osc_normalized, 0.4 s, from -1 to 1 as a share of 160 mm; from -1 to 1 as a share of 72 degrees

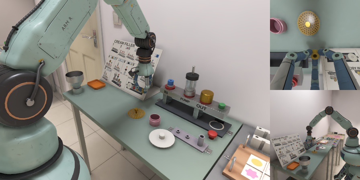R 515 -107 100, 1 0 -100, 78 62 1, 18, tips 0 -16 146, 15 9 146, -15 8 146. Base. Camera -219 -378 519, 81 35 -48, 40 -92 0

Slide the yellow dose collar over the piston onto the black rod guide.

[0.039, -0.440, 0.415, -0.003, 0.002, -0.007, 0.95, 0.000, 0.000, 0.000, 0.000, 0.000, 0.000, 0.000, 0.000, 0.000, 0.000, 0.000, 0.000]
